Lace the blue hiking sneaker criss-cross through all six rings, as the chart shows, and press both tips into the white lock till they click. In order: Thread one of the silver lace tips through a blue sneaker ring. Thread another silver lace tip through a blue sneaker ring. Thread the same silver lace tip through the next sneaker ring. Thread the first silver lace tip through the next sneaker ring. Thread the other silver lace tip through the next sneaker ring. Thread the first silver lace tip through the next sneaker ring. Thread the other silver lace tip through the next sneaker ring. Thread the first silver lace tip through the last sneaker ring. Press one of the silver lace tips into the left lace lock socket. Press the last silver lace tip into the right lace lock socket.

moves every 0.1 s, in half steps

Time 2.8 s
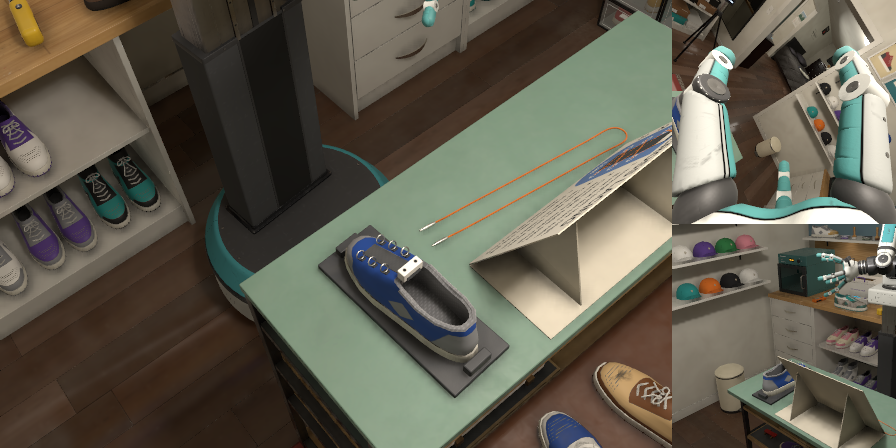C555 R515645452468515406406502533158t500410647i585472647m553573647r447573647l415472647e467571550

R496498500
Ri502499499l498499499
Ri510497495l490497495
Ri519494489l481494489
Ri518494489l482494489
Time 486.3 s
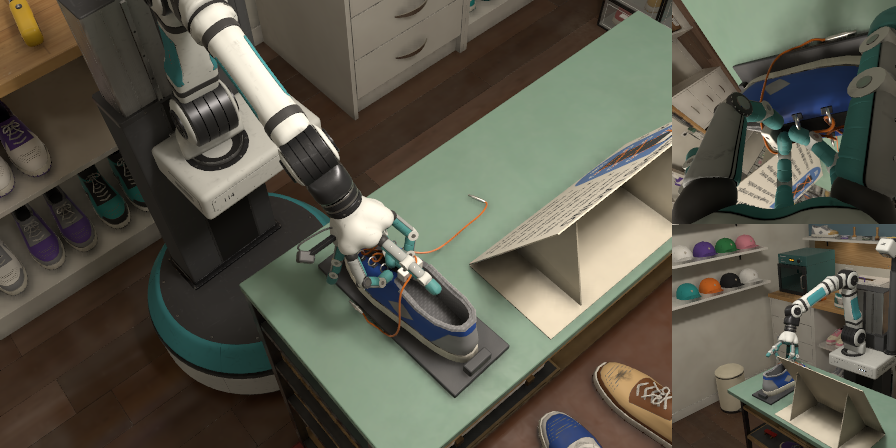C555 R507750402546585472551500586013t500485632i611464631m508511632r492513634l388464629e421676501

Rm505501502r499498499
Rm505501503
hold
Rr499498499
hold
R496496500
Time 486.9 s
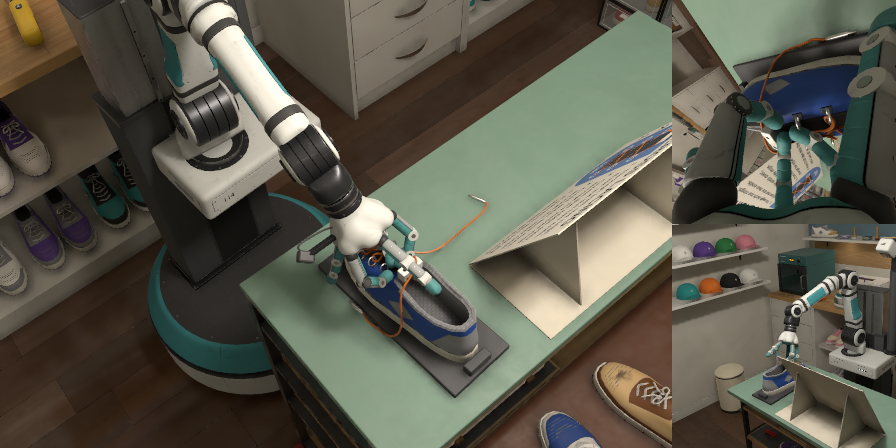C555 R507750402546585472551500586013t500485632i611464631m509512633r492511632l388464629e421676501

R492490502r498499500
R480482497502502500500t500499500m504501502r498500500
R463476490504502502500r499501500
R443480473510504503500m503499499r501502500
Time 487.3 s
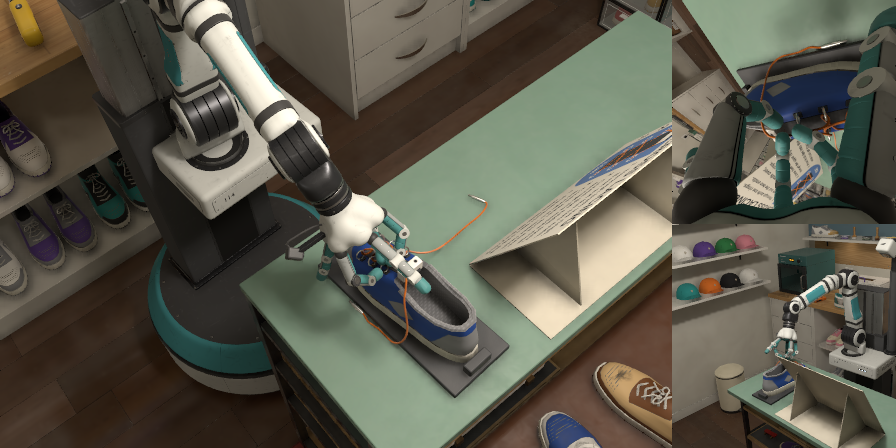C555 R503747401545585473552499585016t500485632i611464631m511514635r490511632l388464629e420676502

R422490454516508505500m501499498
R421508452519508513500m497499498
R434526463519508521500
R461546486516510529500
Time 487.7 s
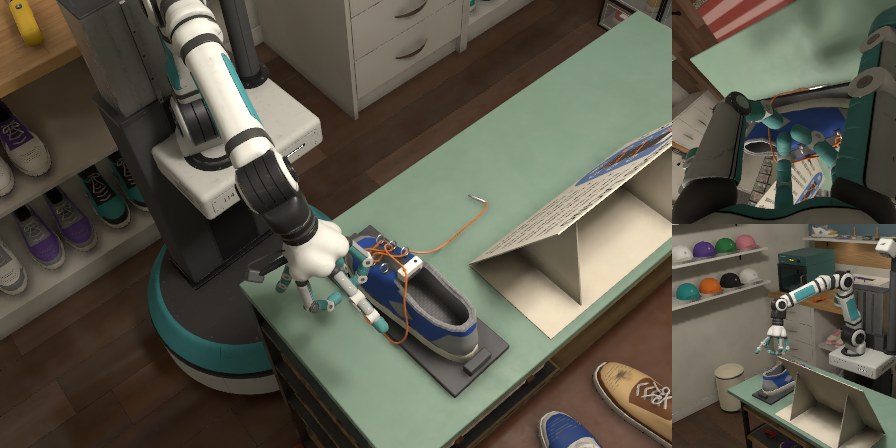C555 R486750392532593484558493581015t500485632i611463630m510512633r491512632l388464629e422678495

R493564510512508535500
R509560520508506534500
R509546518505504524500
R505524512503502514500
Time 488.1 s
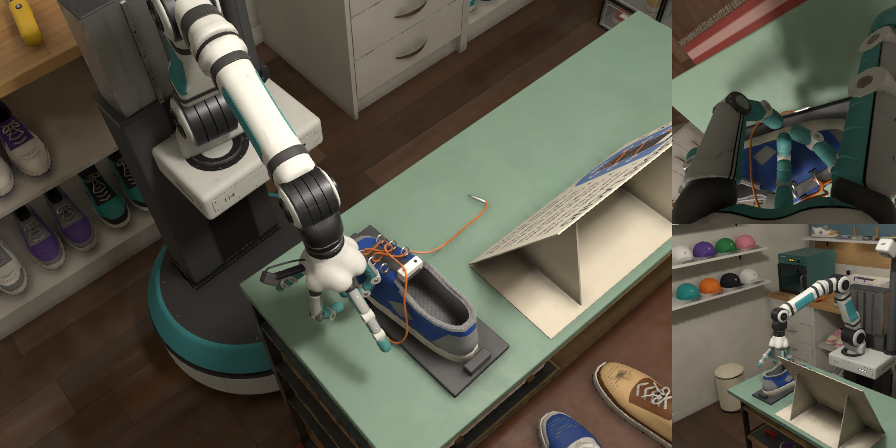C555 R486761395513599489562501578015t500485632i611463630m509512633r491512632l388464629e428680488

hold
hold
R498498500
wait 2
R501502490502514498500
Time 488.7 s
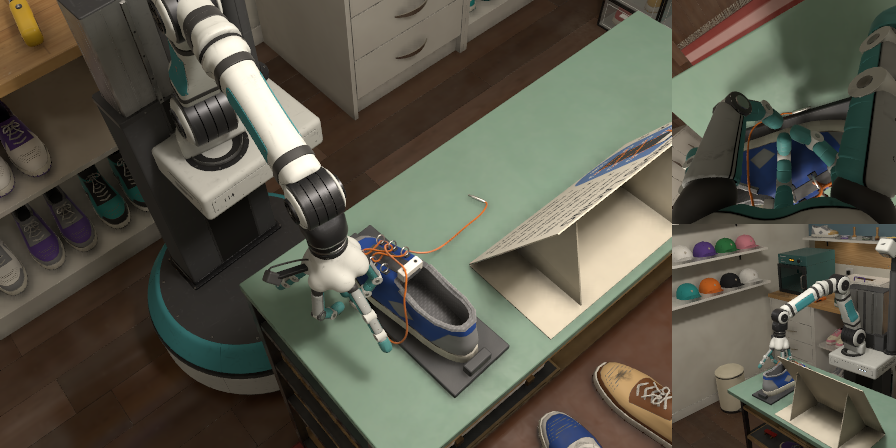C555 R487763396510599489562502578015t500485632i611463630m509512633r491512632l388464629e429680488

R507504478504532496500
R512508463504554494500
R516510453506570492500
R517512447505578490500
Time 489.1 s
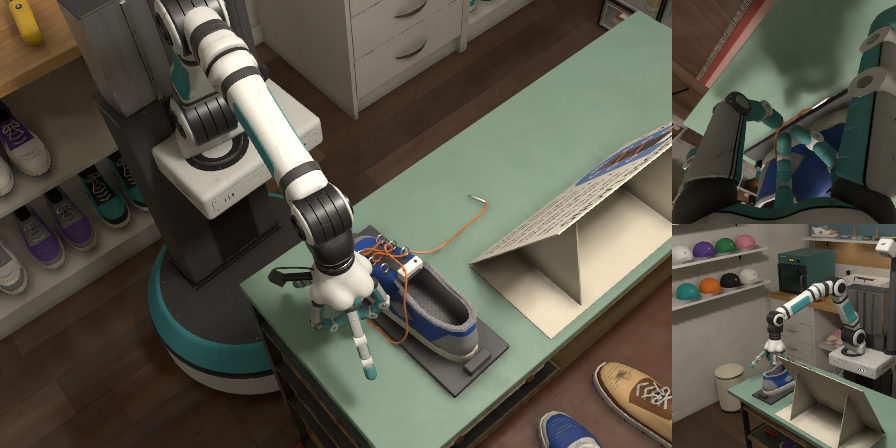C555 R490764388510599489587497549015t500485632i611463630m509512633r491512632l388464629e432683481

R517516447505578490500
R514520463504560492500
R511524479502538494500
R506526494500518496500
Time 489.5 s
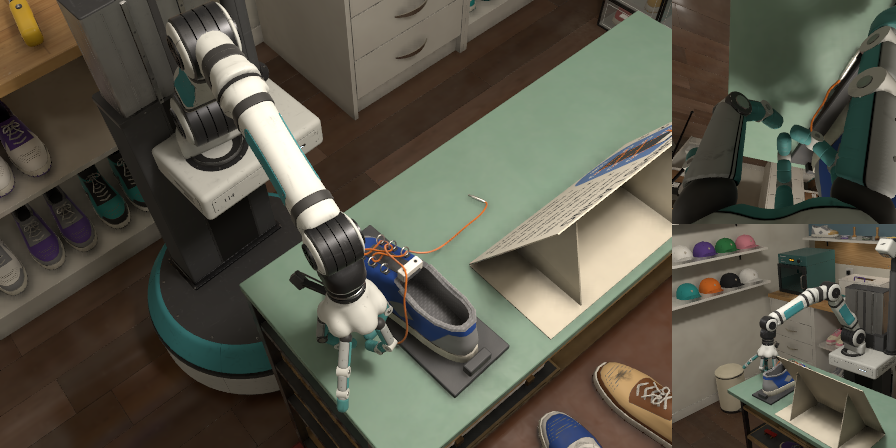C555 R493769379510599488599490505015t500485632i611463630m509512633r491512632l388464629e436687474

R504528502
R504524504
R506520500
R508512494
